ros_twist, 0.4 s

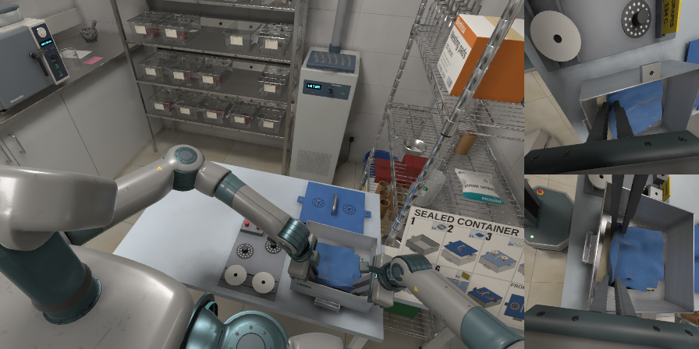R 444 -463 46, 22 28 -94, 98 -7 21, 14. L 453 -329 46, 18 -31 -94, 98 -7 21, 15. Base. Camera -52 -285 912, 71 19 -68, 27 -96 2

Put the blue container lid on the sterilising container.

right_twist: {linear: {x: -0.006, y: 0.001, z: 0.047}, angular: {x: -0.01, y: 0.07, z: 0.00}}
right_gripper: {position: 0.014}
left_twist: {linear: {x: -0.006, y: 0.000, z: 0.047}, angular: {x: 0.01, y: 0.08, z: 0.00}}
left_gripper: {position: 0.015}
cmd_vel: {linear: {x: 0.000, y: 0.000}, angular: {z: 0.000}}
